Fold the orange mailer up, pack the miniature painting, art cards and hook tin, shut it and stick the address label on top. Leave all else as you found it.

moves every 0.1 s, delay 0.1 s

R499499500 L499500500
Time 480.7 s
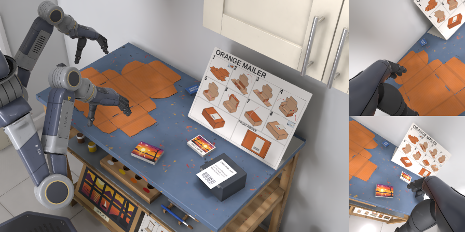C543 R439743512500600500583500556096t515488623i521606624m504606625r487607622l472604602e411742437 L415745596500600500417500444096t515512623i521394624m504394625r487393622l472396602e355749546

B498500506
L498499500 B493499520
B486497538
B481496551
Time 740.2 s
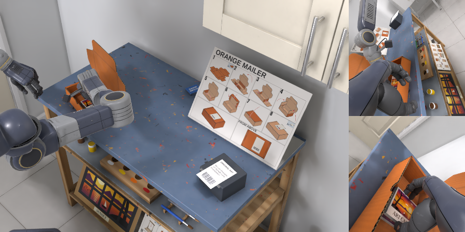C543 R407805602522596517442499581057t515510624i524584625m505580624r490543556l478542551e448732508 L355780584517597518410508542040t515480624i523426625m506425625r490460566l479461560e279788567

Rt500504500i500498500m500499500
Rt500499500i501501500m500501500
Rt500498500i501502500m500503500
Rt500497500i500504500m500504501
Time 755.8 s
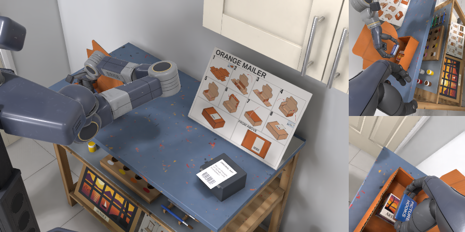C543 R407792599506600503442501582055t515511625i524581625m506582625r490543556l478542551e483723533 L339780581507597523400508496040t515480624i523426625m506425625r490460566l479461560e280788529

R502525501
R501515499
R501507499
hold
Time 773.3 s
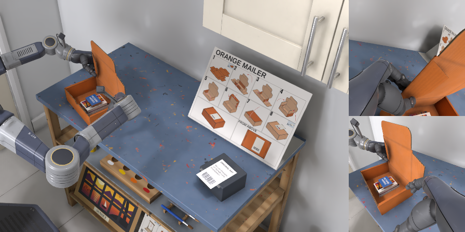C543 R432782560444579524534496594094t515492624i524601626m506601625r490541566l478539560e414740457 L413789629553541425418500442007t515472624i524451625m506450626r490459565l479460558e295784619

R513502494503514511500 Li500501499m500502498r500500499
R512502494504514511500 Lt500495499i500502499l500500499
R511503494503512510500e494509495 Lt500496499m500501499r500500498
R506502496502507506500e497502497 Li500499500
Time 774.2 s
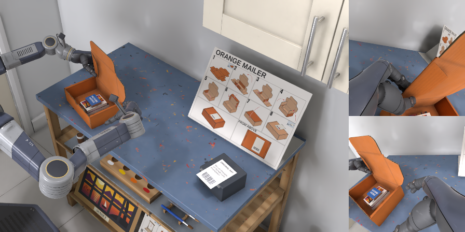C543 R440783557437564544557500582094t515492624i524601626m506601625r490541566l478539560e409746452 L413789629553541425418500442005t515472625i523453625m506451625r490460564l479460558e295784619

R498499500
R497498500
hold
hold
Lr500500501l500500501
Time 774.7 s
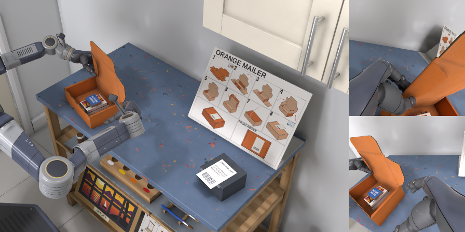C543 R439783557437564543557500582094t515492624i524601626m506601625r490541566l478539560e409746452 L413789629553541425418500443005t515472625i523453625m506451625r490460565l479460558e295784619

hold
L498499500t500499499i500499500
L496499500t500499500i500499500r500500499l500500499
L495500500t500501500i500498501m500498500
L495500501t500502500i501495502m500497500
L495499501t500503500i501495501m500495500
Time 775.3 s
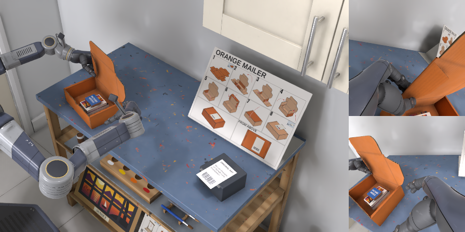C543 R439783557437564543557500582094t515492624i524601626m506601625r490541566l478539560e409746452 L413789629553541425418500442007t514474625i523452625m506451625r490460564l479460558e294784619

L495499501t500506499i501489500m500488500r500500501l500500501
L496500501t501511499i501477499m500481500
L496499501t501511499i500478498
L495499500i499487499r500500501
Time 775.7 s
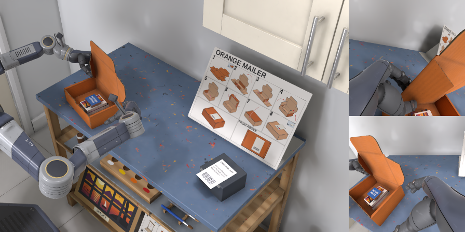C543 R439783557437564543557500582094t515492624i524601626m506601625r490541566l478539560e409746452 L411790629553541425418500443026t514481624i524441626m506438625r490460565l479461559e293785619

L495499500i499497500
L496499500t501501500i500501501l500500501
L496499500t501499500
L494499503t501498500
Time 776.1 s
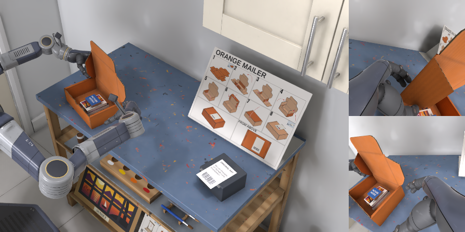C543 R439783557437564543557500582094t515492624i524601626m506601625r490541566l478539560e409746452 L409789630553541425418500442046t515489624i523428625m506429625r490460566l478461559e292785619

L492500508t500496501i500501500
L489500514
L485499520t500496501
L483498522t500495500e493495508
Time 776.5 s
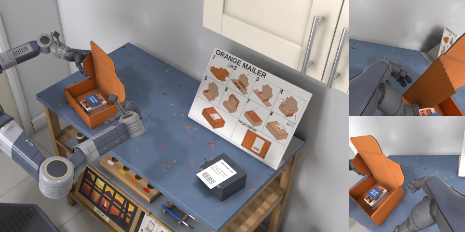C543 R439783557437564543557500582094t515492624i524601626m506601625r490541566l478539560e409746452 L406790633553541425418500442042t515486624i524429626m506429625r490460566l478461560e291785619

L483499522t500494500
L487499515t500494500
L494499506
L498499501
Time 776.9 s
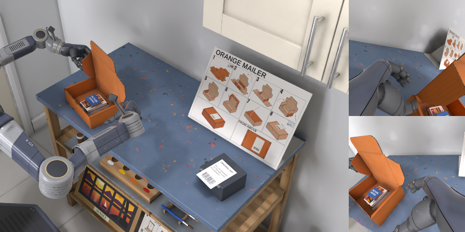C543 R439783557437564543557500582094t515492624i524601626m506601625r490541566l478539560e409746452 L400789642553541425418500442036t515480625i524429626m506429625r490460566l478461560e288784621

hold
hold
R500500501500501501500t500508500i500492500m500492500 L491496496505505502500t499508500i500492500m500492501
R502500503t500511500i500488500m500488500 L483493491511510503500t499517500i500484500m500483501
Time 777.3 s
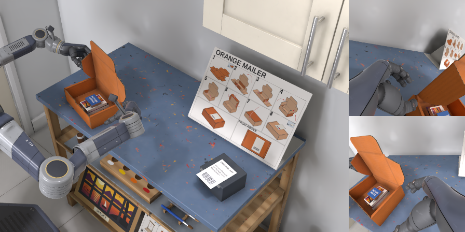C543 R439783557437564544557500582094t515492624i524601626m506601625r490541566l478539560e409746452 L399789642552542425418500443034t516478625i524429626m506429625r490460566l478461560e288784622

R503501503501502501500t500510500i500490500m500488500 L479492490513512503500t500524499i500477499m500476500
R503501503t500509499i500490499m500488500 L479492490513512504500t500523500i500478500m500477500
R503500503501502501500t500511500i500489500m500488500 L480491490513513504500
R504500504502502501500t500511500i500489500m500488500 L480492489513513504500i500494500
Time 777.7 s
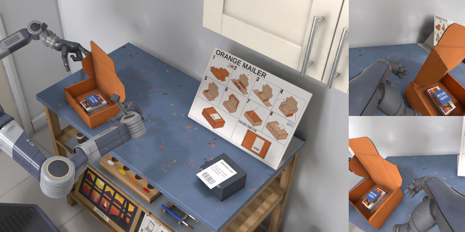C543 R441783559437563546559500581064t515506625i524586625m506585625r490541566l478539560e410747453 L390786638536559428409505459087t515504625i524402626m506402626r490460566l478461560e285781624

R505501505502503501500t500510500i500495500m500495500 L480492489513513504500
R505501505501503501500t500503500i500495500m500496500 L480492489513512504500e493489511
R505501505501503502500t500503500 L480492489513512504500
R505501506502503502500t500501500i500499500 L480492489513513504500
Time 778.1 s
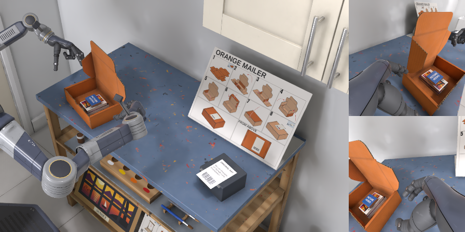C543 R443784561438560549562499579046t515516625i524577625m506576625r490541566l478539560e410749455 L381784633519575436403506478094t515508624i524399626m506399626r490460566l478461560e282778629

R506502506502503501500t500510499i499496500m500495499r500500499l501500498 L482492488513513503500
R506502506502503501500t500502500i500498500m500499500r500499500l501500500 L484494488513513502500
R506502506502503502500i500499500m500501500 L487495487513513501500
R506502505502503502500i500502500r500500501l500500501 L492496485513513500500
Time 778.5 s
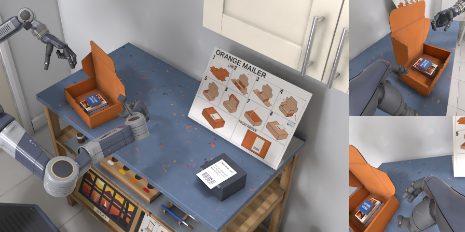C543 R447785564438557554565499576037t515521624i523574625m506573625r490540565l479539559e411752457 L373782629504587451400504499094t515508624i524399626m506399626r490460566l478461560e280774632

R506501505501503501500 L497497484513513499500
R506501506501503501500i500501500 L500499484512513498500
R506501506502503502500e503501507 L504500484512513497500
R506502506502503502500 L507500483512513496500
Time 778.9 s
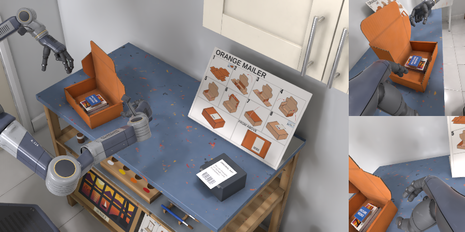C543 R450786567439554558569499573042t515519625i523576626m506575625r490540566l479539560e411753460 L372781623498595468402505520094t515508624i524399626m506399626r490460566l478461560e281772633

R506502505502503501500 L509501482511513495500
R505501505502503502500 L510502482511513494500e509496502
R506501506502503502500 L511502482511514494500
R505502506502503501500 L511503482511514494500
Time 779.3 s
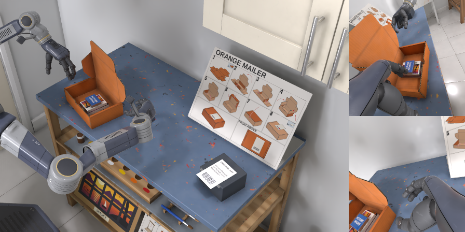C543 R453787570440550562572499570042t515519625i524576626m506575625r490540566l479539560e412755462 L377782616501599486409506540094t515508624i524399626m506399626r490460566l478461560e285770634

R505502506501503501500 L511503483511513494500
R506501506501503502500 L510502483511513494500
R506501506502503502500 L511502483511513494500
R505501506502503502500 L513504483511513494500
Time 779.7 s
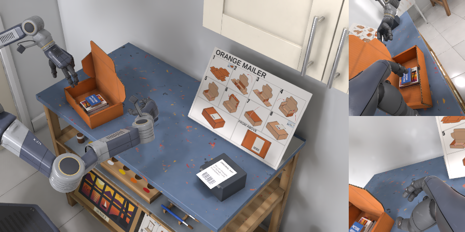C543 R456788573442547566575500566042t515519625i524576626m506575625r490540566l479539560e413757465 L382784609508600502420505559094t515508624i524399626m506399626r490460566l478461560e290769634

R505501506502503501500 L518506483511513494500
R506501505502504501500 L523508484511513494500e520494499
R506502506502503502500 L532512488508512494500e525493497
R505501506501503502500 L540516492506510495500
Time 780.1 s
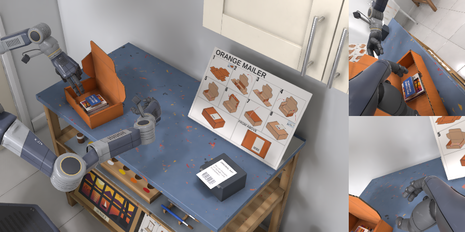C543 R459788575444544570578499562042t515519625i524576626m506575625r490540566l479539560e413759468 L392787602519597516434501575094t515508624i524399626m506399626r490460566l478461560e298767634

R503501506501503501500 L537522496504507497500
R502501506501502501500 L527527498502504497500
R500500506501501501500 L514530499
R497499506501501500500 L503531500
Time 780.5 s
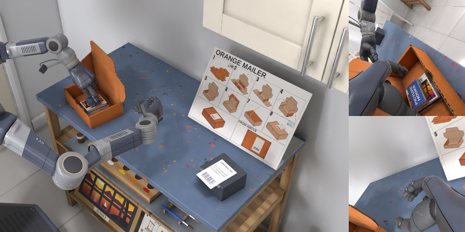C543 R461789578445541573580500560042t515519625i524576626m506575625r490540566l479539560e413760470 L407798600525595519441499581094t515508624i524399626m506399626r490460566l478461560e309766630

R496499505 L498529501
R496499505e502498503 L498525501
R497499504 L499519500
R497499503 L499512499
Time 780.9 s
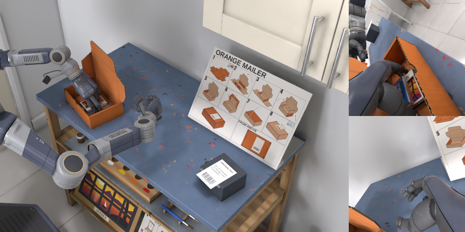C543 R460789581446541574581500559042t515519625i524576626m506575625r490540566l479539560e413761471 L408810600525595519441500581094t515508624i524399626m506399626r490460566l478461560e307772626

L498508500
hold
L499507500501500502500
Li502501500
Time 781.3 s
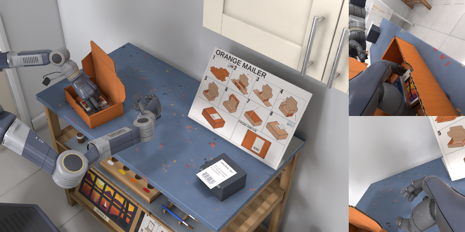C543 R460789581446541574581500559042t515519625i524576626m506575625r490540566l479539560e414760472 L408810600527595517441502581094t515507624i522398625m506399626r490460566l478461560e306773625

hold
Li503501500
hold
R501500500 Lt501500500
hold
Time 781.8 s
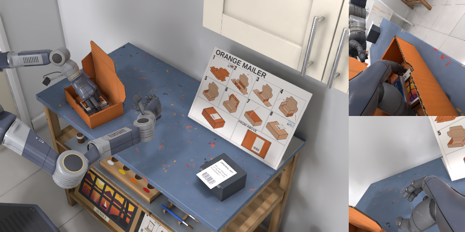C543 R460789581446541574581500559042t515519625i524575626m506575625r490540566l479539560e414760472 L408810600527595517441502581094t515508624i523398625m506399626r490460566l478461560e306773625

hold
R499499500 Li503502501
hold
R495499504
R489500513 Li503502500
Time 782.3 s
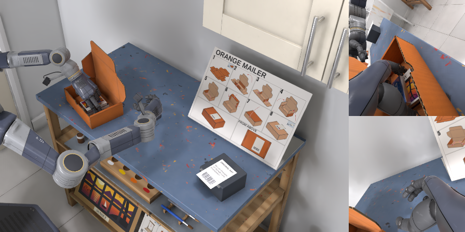C543 R460789581446541574581500559042t515519625i524576626m506575625r490540566l479539560e414760472 L408810600527595517441503581094t515508624i523398625m506399626r490460566l478461560e306773625

R484500519
R480500521e502499505
R480499514 Li503502501
R481499501
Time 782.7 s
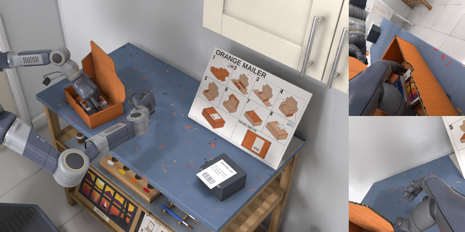C543 R453789589446541573580500559042t515519625i524576626m506575625r490540566l479539560e414761473 L408810600527595517441503581095t515508624i523398625m506399626r490460566l478461560e306773625

R482500492 Li503503501
R481500491
R481500495t501496500
R479500499t501493501
